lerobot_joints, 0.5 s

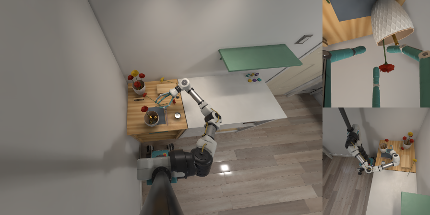R joints 56 39 -57 76 -56 86 55, 506 -16 985, -36 81 -46, -71 7 70, 54, tips 0 -33 199, 29 16 199, -29 17 200. Torso joints 351. Base. Camera 71 -12 1854, 42 -3 -91, -8 -100 0
{"j1.pos": 56.4, "j2.pos": 38.8, "j3.pos": -56.7, "j4.pos": 76.4, "j5.pos": -56.2, "j6.pos": 86.3, "j7.pos": 55.2, "grip.pos": 31, "thumb_x.pos": 0.0, "thumb_y.pos": -33.2, "thumb_z.pos": 199.5, "index_x.pos": 28.9, "index_y.pos": 16.4, "index_z.pos": 199.2, "middle_x.pos": -29.0, "middle_y.pos": 16.7, "middle_z.pos": 199.5, "t1.pos": 350.9, "forward.pos": 0.0, "left.pos": 0.0, "turn_left.pos": 0.0}

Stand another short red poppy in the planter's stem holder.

{"j1.pos": 54.4, "j2.pos": 53.0, "j3.pos": -53.3, "j4.pos": 99.6, "j5.pos": -79.0, "j6.pos": 70.4, "j7.pos": 38.6, "grip.pos": 31, "thumb_x.pos": 0.0, "thumb_y.pos": -33.2, "thumb_z.pos": 199.0, "index_x.pos": 28.6, "index_y.pos": 16.0, "index_z.pos": 199.8, "middle_x.pos": -28.6, "middle_y.pos": 16.4, "middle_z.pos": 199.5, "t1.pos": 350.8, "forward.pos": 0.1, "left.pos": -0.1, "turn_left.pos": 0.0}
